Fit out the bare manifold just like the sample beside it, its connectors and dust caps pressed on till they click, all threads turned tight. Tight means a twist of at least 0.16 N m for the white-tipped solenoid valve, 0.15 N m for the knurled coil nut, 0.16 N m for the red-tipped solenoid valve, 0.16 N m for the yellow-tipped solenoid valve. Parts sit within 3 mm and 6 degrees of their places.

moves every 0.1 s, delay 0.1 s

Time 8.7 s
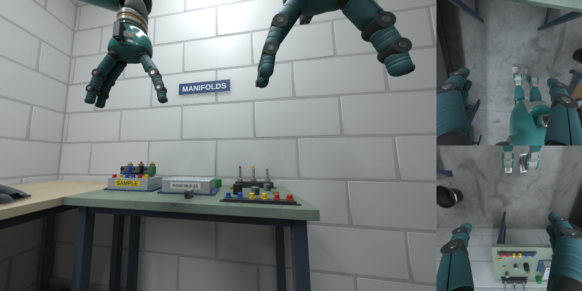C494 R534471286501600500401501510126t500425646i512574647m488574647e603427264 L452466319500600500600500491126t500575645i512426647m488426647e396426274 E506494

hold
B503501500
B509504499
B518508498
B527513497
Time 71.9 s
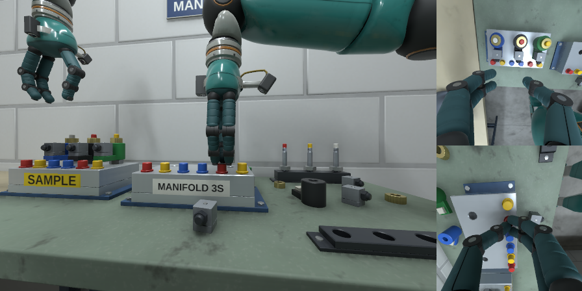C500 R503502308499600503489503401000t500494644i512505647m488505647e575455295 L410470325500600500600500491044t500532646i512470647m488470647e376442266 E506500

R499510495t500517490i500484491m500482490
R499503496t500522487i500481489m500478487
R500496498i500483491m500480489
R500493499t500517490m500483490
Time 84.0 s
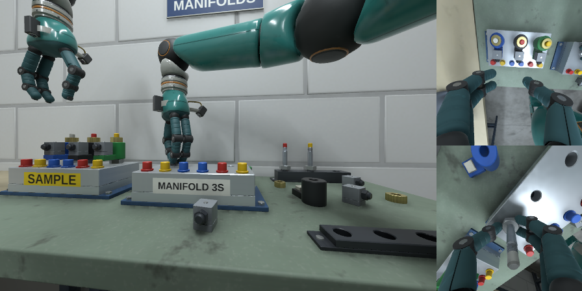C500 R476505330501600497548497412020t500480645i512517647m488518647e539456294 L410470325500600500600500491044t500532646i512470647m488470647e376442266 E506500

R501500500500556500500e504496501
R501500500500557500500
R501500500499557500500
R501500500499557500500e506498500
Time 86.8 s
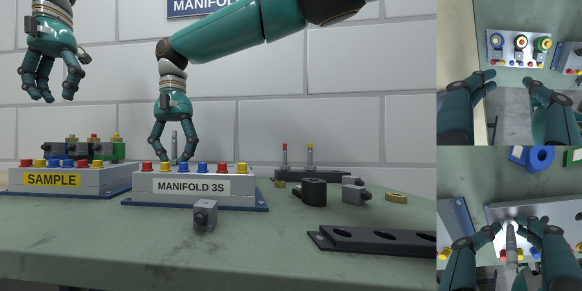C500 R476505330502600499599498484025t500477645i512519647m488520647e538445291 L410470325500600500600500491044t500532646i512470647m488470647e376442266 E506500

hold
R500500500500497500500
R500500499500485500500
R500500499500471500500
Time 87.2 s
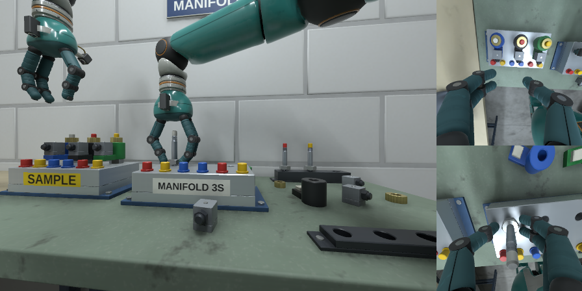C500 R476505330503600499599497489033t500474645i512525647m488525647e538446291 L410470325500600500600500491044t500532646i512470647m488470647e376442266 E506500

R500500499500457500500e501501501
R500500499500448500500
R500500499501444501500
R501500499500444501500e506504503
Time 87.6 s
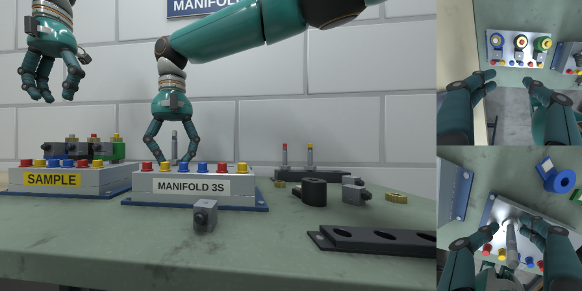C500 R476505329502600501584498553033t500474645i512525647m488525647e540447292 L410470325500600500600500491044t500532646i512470647m488470647e376442266 E506500

R501500499500444500500
R501500500500443500500
R501500500500443500500e504504502
R502500500500444500500
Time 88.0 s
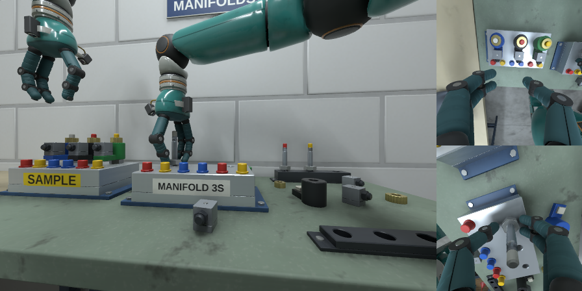C500 R476506329501600502515498599033t500474645i512525647m488525647e542449293 L410470325500600500600500491044t500532646i512470647m488470647e376442266 E506500

R501500500500444500500
R501501501500443500500e503505501
R501500501500443500500
R501499501500443500500
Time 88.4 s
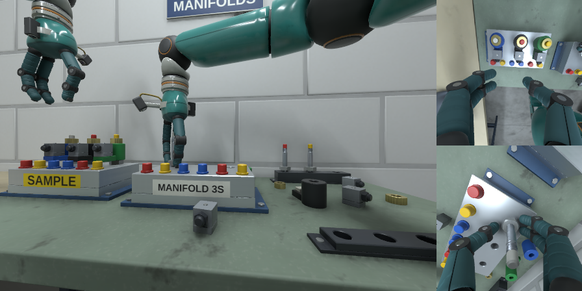C500 R477506329499600501435499576033t500474645i512525647m488525647e543452294 L410470325500600500600500491044t500532646i512470647m488470647e376442266 E506500

R500500501500444500500e500504501
R500501501500444500500
R500500501501443500500
R500500501501443500500e497502501
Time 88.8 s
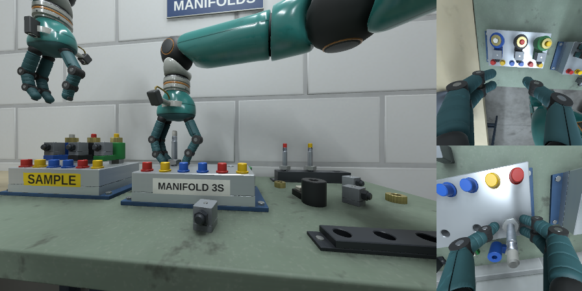C500 R477505330499600500400499501033t500474645i512525647m488525647e543454295 L410470325500600500600500491044t500532646i512470647m488470647e376442266 E506500

R500500501501443499500
R499499500501444500500
R499500500500444500500e497501500
R499501501500443499500
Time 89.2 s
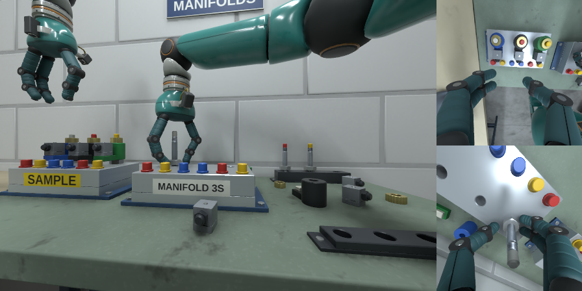C500 R477505330499600500426499433033t500474645i512525647m488525647e542455295 L410470325500600500600500491044t500532646i512470647m488470647e376442266 E506500

R499500501501443500500
R499500500501445500500t500503500i500496500m500495500
R499500500501453500500t500504500i500495500e499501500
R499500500500463500500t500504500i500495500m500495500
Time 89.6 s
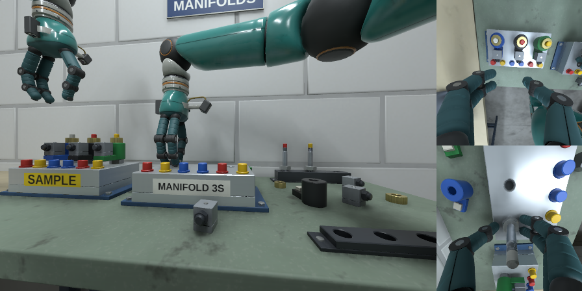C500 R476506330500600500510500401030t500476645i512523647m488523647e541456294 L410470325500600500600500491044t500532646i512470647m488470647e376442266 E506500

R500500500500479500500t500504500i500495500m500495500
R500501500500493500500t500504500i500495500m500495500
Rt500501501i500495500m500499500
R500500500500502500500t500502499i500498499m500497499
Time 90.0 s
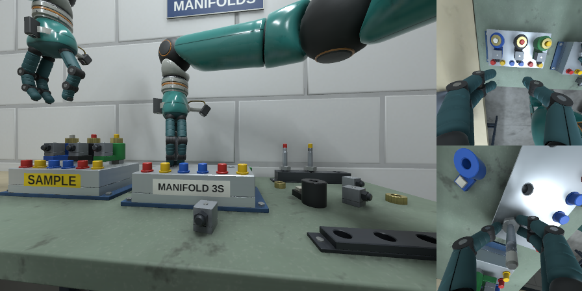C500 R476506330500600500536500407023t500479645i512519647m488519647e541456294 L410470325500600500600500491044t500532646i512470647m488470647e376442266 E506500

R500500500500515500500t500507497i500494497m500493497
R501500501500530500500t500510496i500493497m500491497
R501500501500543500500m500491497e501497500
R501499500500552500500t500510497i500492498m500490497
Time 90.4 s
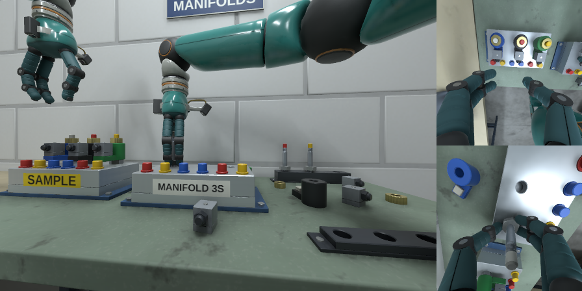C500 R477506330500600500506500400020t500481645i512517646m488519647e541456294 L410470325500600500600500491044t500532646i512470647m488470647e376442266 E506500

R501499500500556500500t500511496i500491497m500489496e501495500
R501499500500556500500t500510497i500493498m500490497
R501499500500557500500t500508497i500494498m500491497
R501499500499557500500t500510497i500493498m500490497e502495499
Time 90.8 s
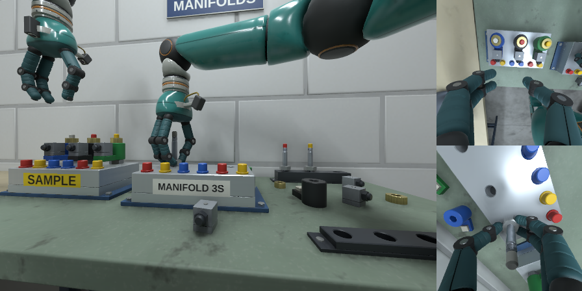C500 R477506330500600500430500429020t500481645i512517646m488519647e542455295 L410470325500600500600500491044t500532646i512470647m488470647e376442266 E506500

R500499500499557500500t500511496i500491497m500489496
R500499500500557500500m500488496
R500499500500557500500
R500499500500557500500e500495500
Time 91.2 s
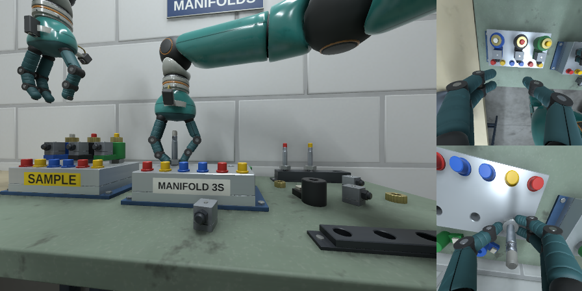C500 R477505329500600500400500496019t500481645i512517646m488519647e542453294 L410470325500600500600500491044t500532646i512470647m488470647e376442266 E506500

R500499500500557500500
R500499500499557500500e500494499
R500499500499557500500
R500499500500556500500
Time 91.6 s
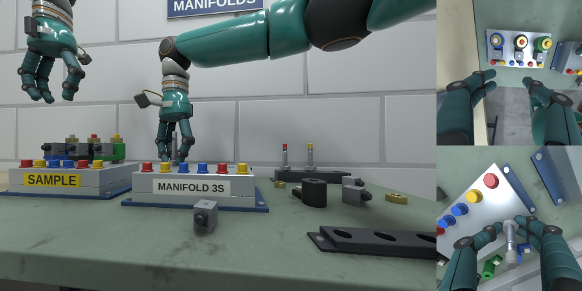C500 R477506329500600500440500580019t500481645i512517646m488518647e542452294 L410470325500600500600500491044t500532646i512470647m488470647e376442266 E506500

R500499500500556500500e499493498 Le501500500
R500499500499557500500
R500499500499557500500
R500499500499557500500e498493498
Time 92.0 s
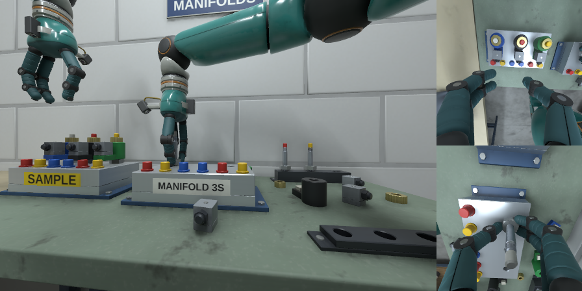C500 R476505329500600500509500600019t500481645i512517646m488518646e541449293 L410470325500600500600500491044t500532646i512470647m488470647e377441266 E506500

R500499500500557500500
R500499500500557500500
R500499500499557500500
R500499500499555500500t500509497i500494498m500492498e498493497
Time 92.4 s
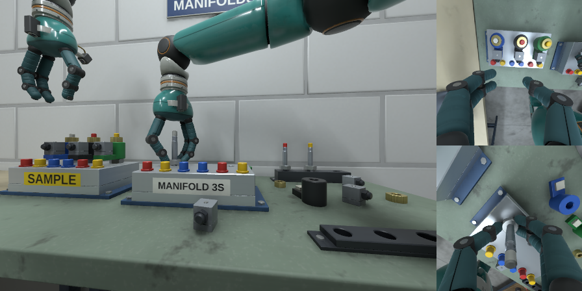C500 R476505329500600500587500549019t500481645i512517646m488518646e540447292 L410470325500600500600500491044t500532646i512470647m488470647e377441266 E506500

R500499500500547500500t500503499i500498499m500497499
R499499500500537500500t500499500i500501500m500501500
R499499500499521500500t500498500i500502500m500502500
R499500500500507500500t500497500i500503500m500503500
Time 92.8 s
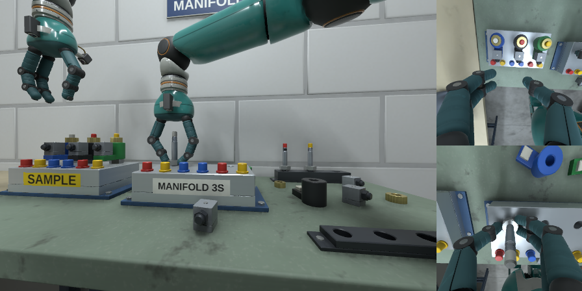C500 R476505330500600500599500487022t500479645i512518647m488520647e539445291 L410470325500600500600500491044t500532646i512470647m488470647e376441265 E506500

Rt500496500i500504500m500504500
R500500499500500500500t500496500i500507500m500504500
Ri500507500
R500500500500497500500i500504500
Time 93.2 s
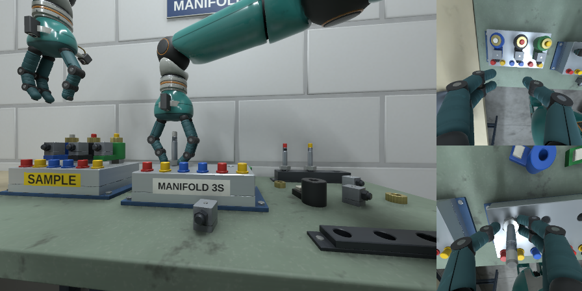C500 R476505330500600500599500484030t500476645i512522647m488524647e539445292 L410470325500600500600500491044t500532646i512470647m488470647e376441266 E506500

R500500500500484500500t500499500i500501500
R500500500500469500500
R501500499500456500500e502502501
R501500499500447500500
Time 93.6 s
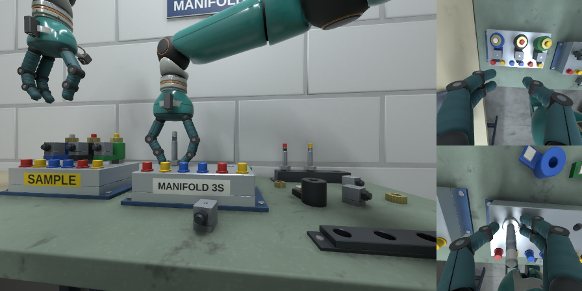C500 R476505330500600500599500517034t500474645i512526647m488525647e540446292 L410470325500600500600500491044t500532646i512470647m488470647e376441265 E506500

R501500499500444500500
R501501499500444500500e503506502
R501500499501444500500
R501500500501443501500
